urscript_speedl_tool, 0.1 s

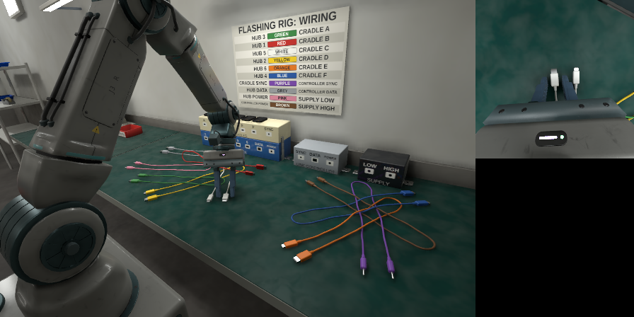R -68 367 606, -5 91 -42, -99 0 11, 29. Base. Camera 382, -4 40 92, 100 9 0

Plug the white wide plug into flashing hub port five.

speedl(in_tool([0.000, 0.000, 0.000, -0.02, -0.04, -0.01]), a=5)
rq_move(255)
set_base([0.000, 0.000, 0.00])
